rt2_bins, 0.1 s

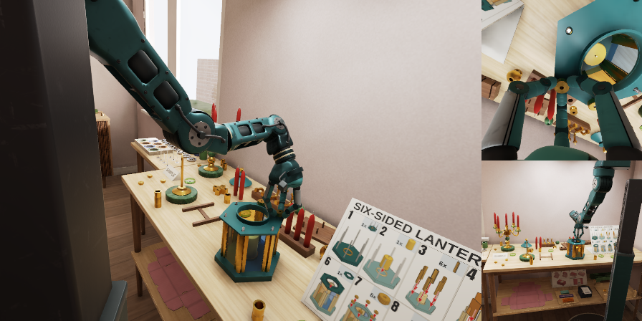R 275 -452 174, 1 -1 -100, 81 58 0, 19, tips 0 -18 152, 16 9 152, -15 9 153. Base. Camera -343 -199 544, 93 -18 -33, -16 -98 9

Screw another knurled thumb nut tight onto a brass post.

0 128 128 128 127 126 85 248 128 128 128 128 128 128 128 128 128 128 128 128
